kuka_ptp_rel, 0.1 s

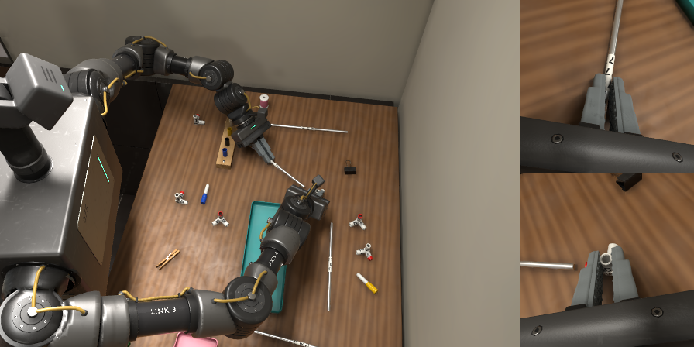R joints 68 -5 -94 61 -22 -16 -102, 632 206 831, 43 67 -60, 85 -53 2, 11. L joints 13 61 -22 108 -47 -7 -124, 502 346 816, 51 -54 -67, -73 -69 0, 7. Torso joints 710. Base. Camera 438 -540 2022, 3 57 -82, 100 -4 0

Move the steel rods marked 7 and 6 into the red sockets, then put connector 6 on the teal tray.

R: PTP_REL {A1 0.04, A2 -0.17, A3 0.20, A4 -0.15, A5 -0.48, A6 0.18, A7 0.37}
R: GRIP(34.5)
L: PTP_REL {A1 0.17, A2 0.15, A3 0.07, A4 0.39, A5 -0.20, A6 -0.11, A7 0.46}
L: GRIP(0.4)
